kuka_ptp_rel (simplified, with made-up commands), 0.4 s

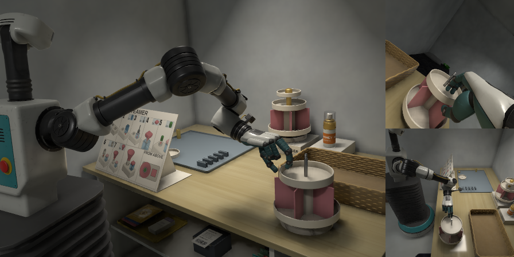R joints -25 123 91 -121 88 -55, 370 -643 967, -10 -48 -87, -20 -85 49, 35, tips 15 22 124, 24 71 125, 6 71 125, -9 40 65, -21 39 59. Torso joints 260. Base. Camera -616 -928 1399, 83 48 -28, 48 -87 -9

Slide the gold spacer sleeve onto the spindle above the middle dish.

PTP_REL {A1 15.39, A2 -5.75, A3 -7.05, A4 1.12, A5 0.56, A6 -17.43}
GRIP(34.8)
